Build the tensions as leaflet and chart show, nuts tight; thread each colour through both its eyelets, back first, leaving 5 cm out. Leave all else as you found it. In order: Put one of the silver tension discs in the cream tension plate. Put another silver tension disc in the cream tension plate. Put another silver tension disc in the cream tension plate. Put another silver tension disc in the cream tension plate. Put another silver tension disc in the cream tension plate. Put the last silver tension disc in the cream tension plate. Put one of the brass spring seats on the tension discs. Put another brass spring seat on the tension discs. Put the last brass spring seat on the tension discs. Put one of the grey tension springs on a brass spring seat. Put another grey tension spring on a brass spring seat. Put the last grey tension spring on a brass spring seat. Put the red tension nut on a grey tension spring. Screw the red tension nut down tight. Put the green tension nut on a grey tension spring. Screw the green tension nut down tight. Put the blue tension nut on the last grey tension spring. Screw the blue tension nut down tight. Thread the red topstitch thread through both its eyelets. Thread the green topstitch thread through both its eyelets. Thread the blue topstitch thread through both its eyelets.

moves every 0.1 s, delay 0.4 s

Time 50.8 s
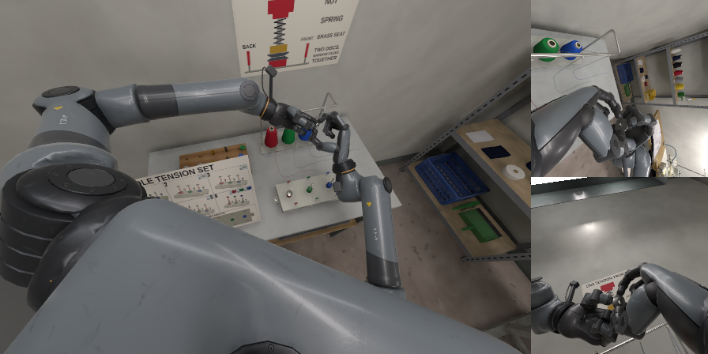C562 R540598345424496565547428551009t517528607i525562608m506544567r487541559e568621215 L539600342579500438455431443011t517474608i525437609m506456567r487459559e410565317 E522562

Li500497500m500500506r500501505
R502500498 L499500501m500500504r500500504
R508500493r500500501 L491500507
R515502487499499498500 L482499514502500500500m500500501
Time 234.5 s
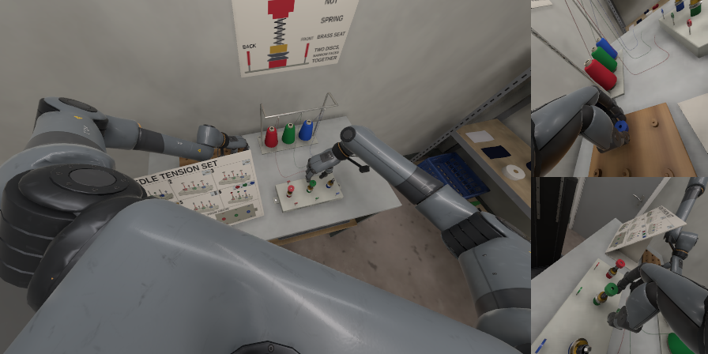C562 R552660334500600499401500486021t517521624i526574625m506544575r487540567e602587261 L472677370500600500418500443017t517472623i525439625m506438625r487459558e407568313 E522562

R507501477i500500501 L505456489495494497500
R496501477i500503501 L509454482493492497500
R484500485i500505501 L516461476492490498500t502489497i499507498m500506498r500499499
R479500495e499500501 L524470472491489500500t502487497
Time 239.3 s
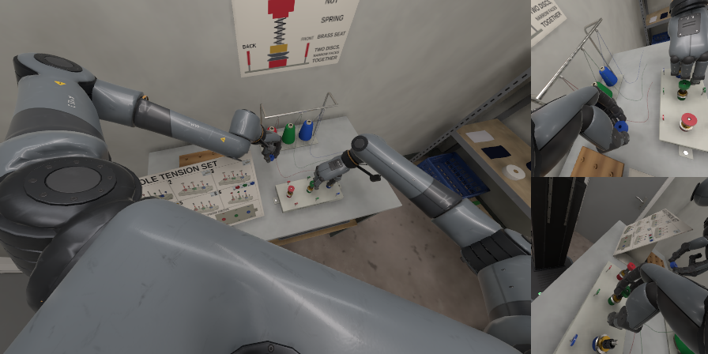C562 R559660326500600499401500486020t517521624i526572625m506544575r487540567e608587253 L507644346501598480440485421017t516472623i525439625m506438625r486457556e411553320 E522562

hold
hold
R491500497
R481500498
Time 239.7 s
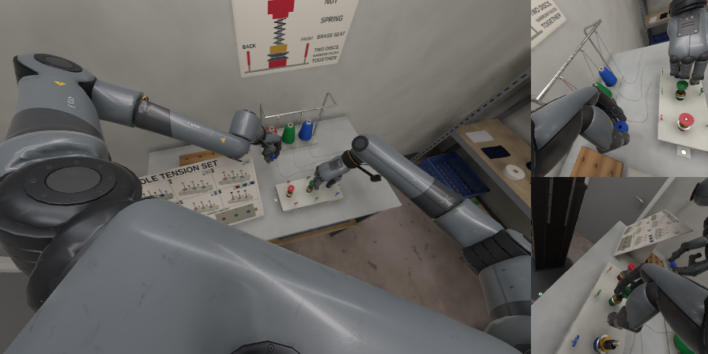C562 R559660326500600499401500486020t517521624i526572625m506544575r487540567e609586253 L507644346501598480440485421017t516472623i525439625m506438625r486457556e412553320 E522562

R480500505
R485500514
R495500519
R505500520
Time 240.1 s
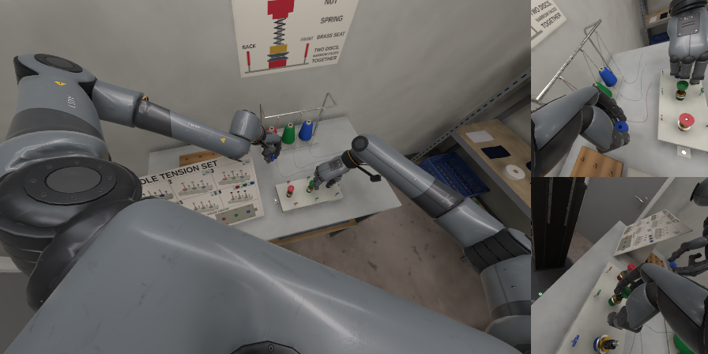C562 R556660325500600499401500486020t517521624i526572625m506544575r487540567e608587254 L507644346501598480440485421017t516472623i525439625m506438625r486457556e411553320 E522562

R515500515
R522500507i499494499
R524500494i499490499
R522501482i499486498
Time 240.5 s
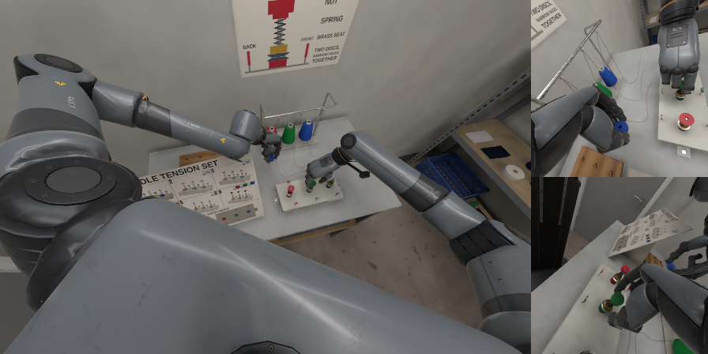C562 R552660331500600499401500485022t517521624i526576626m506544575r487540567e603588260 L507644346501598481440485421017t516472623i525439625m506438625r486457556e412553320 E522562

R514502472i499485498 L503498497
R505503464i498483498 L504497494
R497503462i498482497 L505496492t502491498
R492503464i498483497
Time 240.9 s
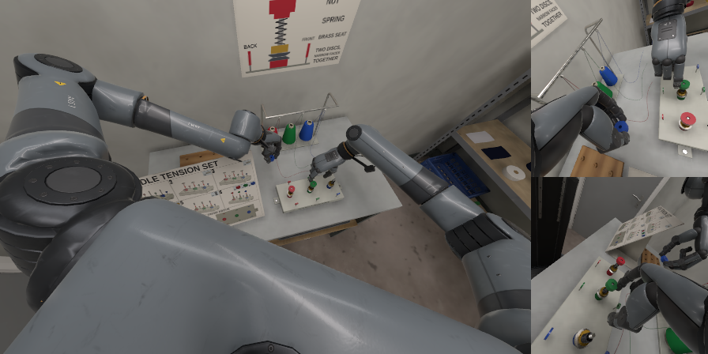C563 R558659333499600501401499488025t517521624i527581626m506544575r487540567e606587256 L507644345502598480440485421017t516472623i525439625m506438625r486457556e412553319 E522562

R490503471495493499500i499487497 L504494488
R491503480i499489497 L502494487
R501501494e490497518
R509500511 L499498494
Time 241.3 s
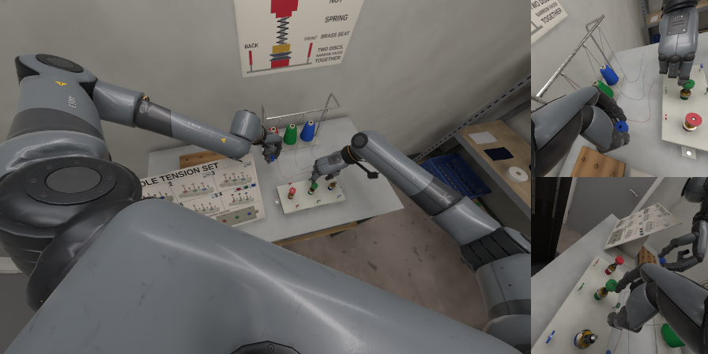C563 R556658329499600504400500492021t517521624i526572625m506544575r487540567e609587249 L508645344501598479440484421017t517473623i525439625m506438625r486457556e413553316 E522562

R517502518 L500502504
R524503517 L500505510
R527502505i498482497
R526502485i498478496
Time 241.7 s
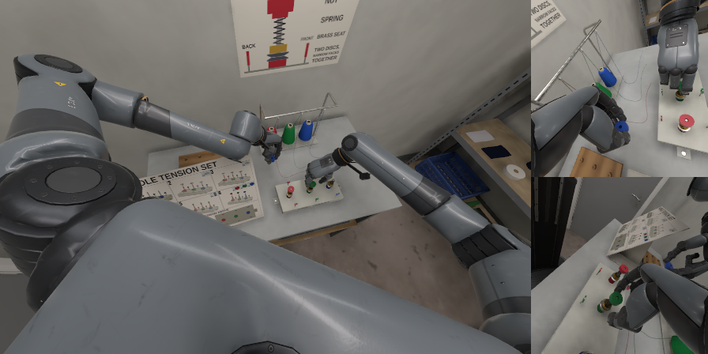C562 R552659331500600500401500487021t517521624i526573625m506544575r487540567e605588261 L508643346501598481440486421017t517473623i525439625m506438625r486457556e412553323 E522562

R511499472i499493499
R497497473i501507502
R485499485i501511503
R479501498i501510502
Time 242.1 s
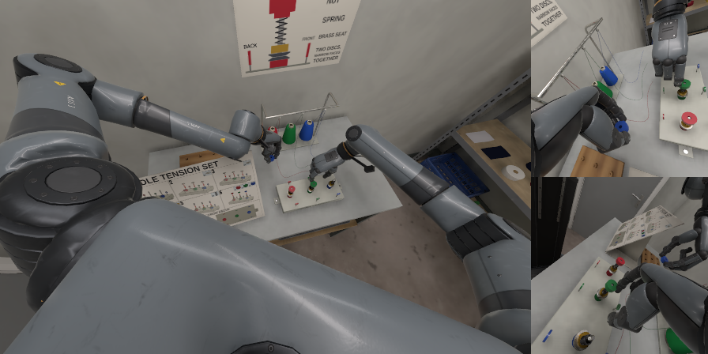C563 R559660331500600498401500487016t517521624i525564623m506544575r487540567e607586254 L507645345502598480440485421017t517473623i525439625m506438625r486457556e412553317 E522562

R479501510
R486501516
R496500517i500501500
R507499518
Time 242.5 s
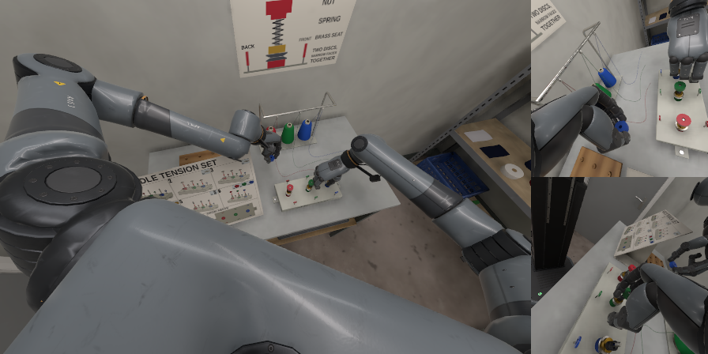C562 R556659326500600500401500486018t517521624i525568625m506544575r487540567e608588255 L507643346501598481440485421017t517473623i525439625m506438625r486457556e411553321 E522562

R516499514
R522500508i499494499
R524501497i499488499e510494494 L502501501
R523501486i498482499
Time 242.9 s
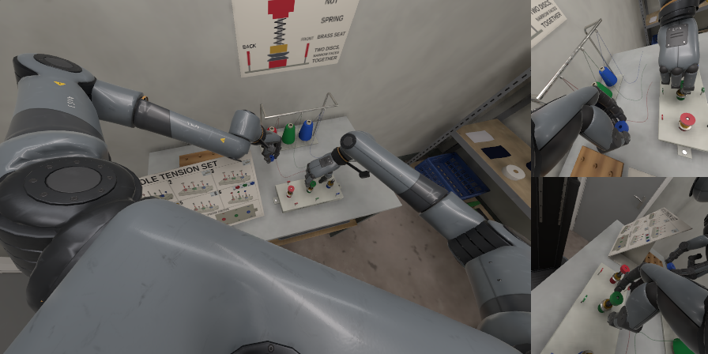C562 R551660331500600499401500486022t517521624i526576625m506544575r487540567e603588260 L507644346501598481440485421017t517473623i525439625m506438625r486457556e411553320 E522562

R517502478i498475498 L504499498
R510502472i497469497 L505498497
R502501478i497465496 L506498496
R489500491i498474494
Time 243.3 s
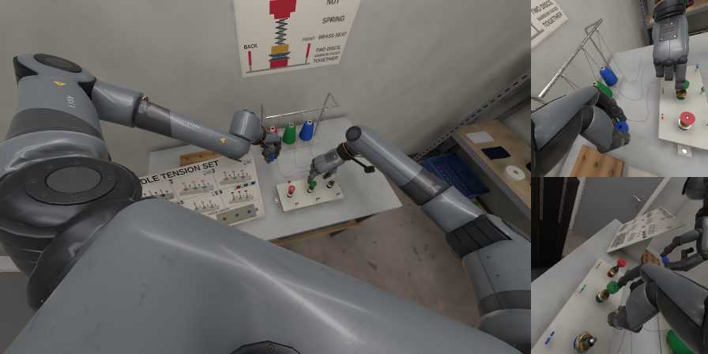C562 R558659332499600500401499487030t517521624i528591625m506544575r487540567e607586257 L508644345502598480440485421017t517473623i525439625m506438625r486457556e413553319 E522562

R477501506i500502501 L499501502
R475500516i501512503 L494502503
R483499513i501514504 L494501502
Ri501510502
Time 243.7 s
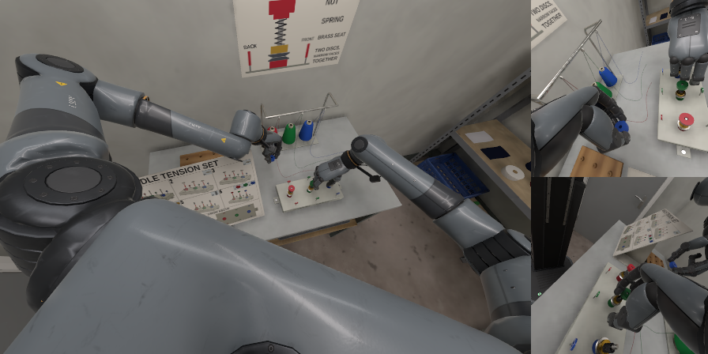C562 R556660325500600500401500486015t517521624i525561622m506544575r487540567e608587254 L507644346501598481440485421017t517473623i525439625m506438625r486457556e411554322 E522562

Ri500504501
Ri500501500
R502500499
L500500500
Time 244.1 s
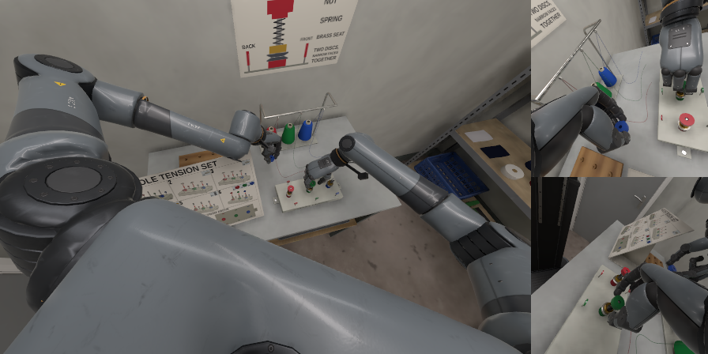C562 R549659328500600499401500486019t517521624i526570625m506544575r487540567e606588257 L507644345502598480440485421017t517473623i525439625m506438625r486457556e412553320 E522562

Rt500506500i499494500
hold
hold
Rt500505500i499494500
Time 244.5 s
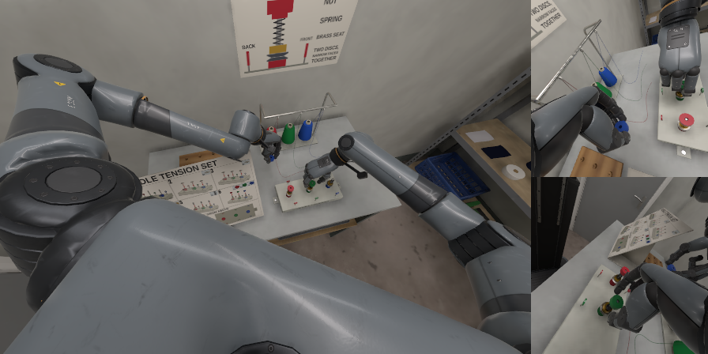C562 R549659328500600499401500486021t517521624i526572625m506544575r487540567e604588257 L507644346501598480440485421017t517473623i525439625m506438625r486457556e411553320 E522562

Rt500504500i500499500
Rt500504500 L500500500
Rt500500499i500497499 Lt500491498i500505498m500504498
Rt501511497i499485496m500500499r500500499
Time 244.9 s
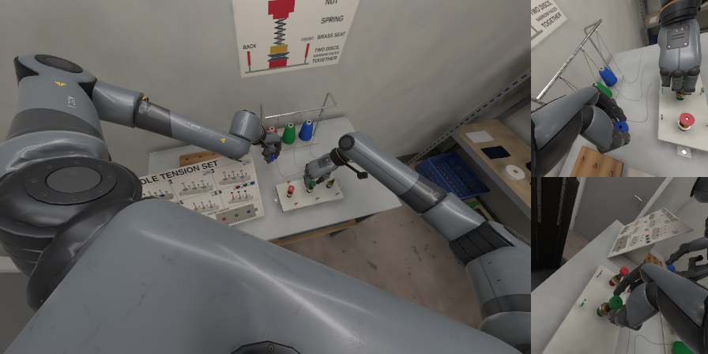C562 R549659328500600499401500486013t517526624i525567625m506544575r487540567e605588257 L507644346501598480440485421017t517473623i525439625m506438625r486457556e411553320 E522562

Rt502523492i498474490m500500497r500500497
Rt503531487i497467484
R501499501500509500500t504530488i497468485m500500497r500500497
R502500501500526499500t507530488m500500497r500500497
